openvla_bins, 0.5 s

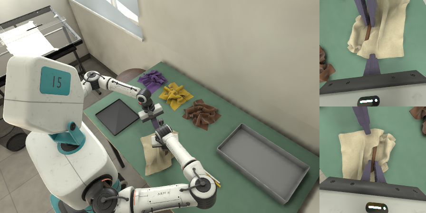R 34 230 1119, 6 45 89, 100 -9 -3, 13. L -9 145 1205, 28 78 57, -90 42 -13, 0. Base. Camera 1025, -7 -65 -76

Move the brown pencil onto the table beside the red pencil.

127 116 108 128 128 128 21 128 128 128 128 128 128 0 128 128 128
